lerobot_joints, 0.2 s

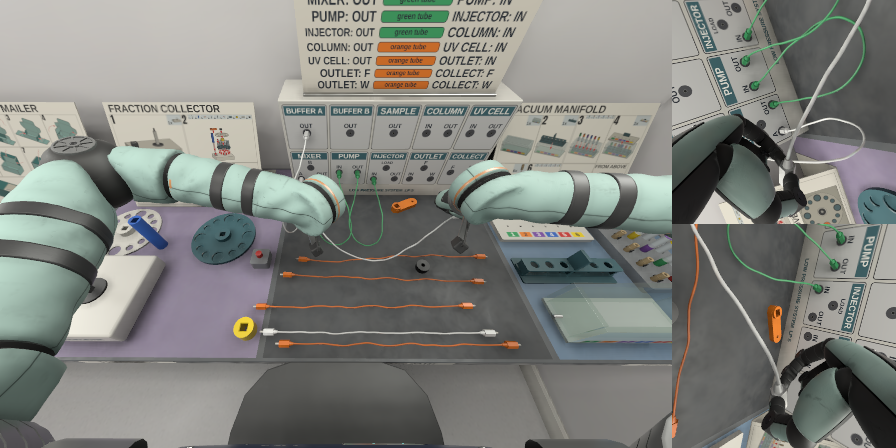R joints 77 74 -73 131 79 -107 65, 455 -279 1007, 13 -68 -72, 85 45 -27, 3, tips 15 28 90, 18 49 92, 5 38 53. L joints 90 39 -83 117 88 -132 90, 478 107 1009, 28 74 -62, -84 49 21, 4, tips 15 -27 91, 15 -49 92, 6 -38 53. Torso joints 270. Base. Head 0 46. Camera 124 -1 1391, 62 0 -78, 0 -100 0
{"right_j1.pos": 76.6, "right_j2.pos": 74.3, "right_j3.pos": -73.5, "right_j4.pos": 131.3, "right_j5.pos": 79.4, "right_j6.pos": -106.6, "right_j7.pos": 64.9, "right_grip.pos": 4, "right_thumb_x.pos": 15.1, "right_thumb_y.pos": 27.6, "right_thumb_z.pos": 90.3, "right_index_x.pos": 17.6, "right_index_y.pos": 48.5, "right_index_z.pos": 91.8, "right_middle_x.pos": 5.3, "right_middle_y.pos": 38.0, "right_middle_z.pos": 52.5, "left_j1.pos": 89.9, "left_j2.pos": 38.8, "left_j3.pos": -83.3, "left_j4.pos": 116.8, "left_j5.pos": 87.9, "left_j6.pos": -132.0, "left_j7.pos": 89.8, "left_grip.pos": 5, "left_thumb_x.pos": 14.9, "left_thumb_y.pos": -27.2, "left_thumb_z.pos": 90.7, "left_index_x.pos": 15.2, "left_index_y.pos": -48.9, "left_index_z.pos": 91.5, "left_middle_x.pos": 5.6, "left_middle_y.pos": -38.1, "left_middle_z.pos": 52.7, "t1.pos": 270.3, "forward.pos": 0.0, "left.pos": 0.0, "turn_left.pos": 0.0, "pan.pos": 0.1, "tilt.pos": 45.9}

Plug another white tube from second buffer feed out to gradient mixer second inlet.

{"right_j1.pos": 80.6, "right_j2.pos": 74.1, "right_j3.pos": -70.1, "right_j4.pos": 130.2, "right_j5.pos": 84.7, "right_j6.pos": -103.6, "right_j7.pos": 55.6, "right_grip.pos": 1, "right_thumb_x.pos": 15.7, "right_thumb_y.pos": 35.2, "right_thumb_z.pos": 86.1, "right_index_x.pos": 16.3, "right_index_y.pos": 42.0, "right_index_z.pos": 88.2, "right_middle_x.pos": 5.3, "right_middle_y.pos": 38.0, "right_middle_z.pos": 52.5, "left_j1.pos": 87.9, "left_j2.pos": 40.6, "left_j3.pos": -80.0, "left_j4.pos": 118.3, "left_j5.pos": 81.4, "left_j6.pos": -127.4, "left_j7.pos": 77.0, "left_grip.pos": 0, "left_thumb_x.pos": 15.3, "left_thumb_y.pos": -34.8, "left_thumb_z.pos": 87.0, "left_index_x.pos": 16.7, "left_index_y.pos": -41.4, "left_index_z.pos": 87.5, "left_middle_x.pos": 5.6, "left_middle_y.pos": -37.7, "left_middle_z.pos": 52.9, "t1.pos": 268.9, "forward.pos": 0.1, "left.pos": 0.0, "turn_left.pos": 0.0, "pan.pos": 0.1, "tilt.pos": 45.9}
